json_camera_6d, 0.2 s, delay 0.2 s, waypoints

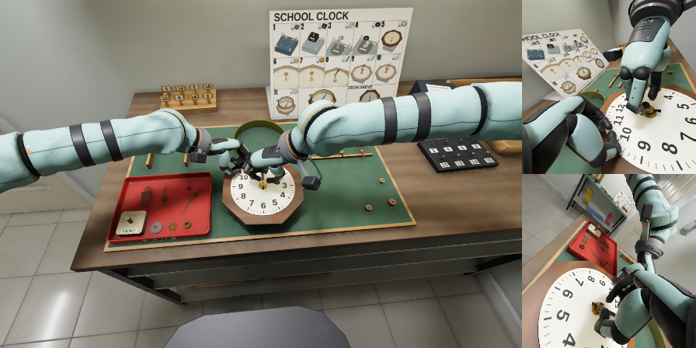R 5 15 524, -2 58 81, -96 -24 15, 5, tips 14 26 90, 16 50 91, 6 37 53. L -46 -6 563, 38 76 53, -64 63 -44, 0, tips 15 -31 90, 15 -48 92, 5 -37 62. Base. Head -5 46. Camera 519, 1 -58 -81
{"right": {"position": [0.005, 0.015, 0.524], "rotation": [-0.282, 0.778, -0.562, -0.959, -0.239, 0.150], "gripper": 0.005, "thumb": [0.014, 0.026, 0.090], "index": [0.016, 0.050, 0.091], "middle": [0.006, 0.037, 0.053]}, "left": {"position": [-0.046, -0.006, 0.563], "rotation": [0.668, 0.174, -0.723, -0.642, 0.626, -0.443], "gripper": 0.000, "thumb": [0.015, -0.031, 0.090], "index": [0.015, -0.048, 0.092], "middle": [0.005, -0.037, 0.062]}, "base": [0.000, 0.000, 0.000], "head": [-0.086, 0.801]}

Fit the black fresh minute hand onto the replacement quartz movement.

{"right": {"position": [0.067, -0.022, 0.541], "rotation": [-0.176, 0.801, -0.573, -0.984, -0.153, 0.088], "gripper": 0.012, "thumb": [0.014, 0.022, 0.090], "index": [0.015, 0.056, 0.091], "middle": [0.005, 0.036, 0.062]}, "left": {"position": [-0.046, -0.006, 0.564], "rotation": [0.669, 0.174, -0.723, -0.642, 0.626, -0.443], "gripper": 0.000, "thumb": [0.014, -0.031, 0.091], "index": [0.016, -0.048, 0.092], "middle": [0.005, -0.037, 0.063]}, "base": [0.000, 0.000, 0.000], "head": [-0.086, 0.801]}
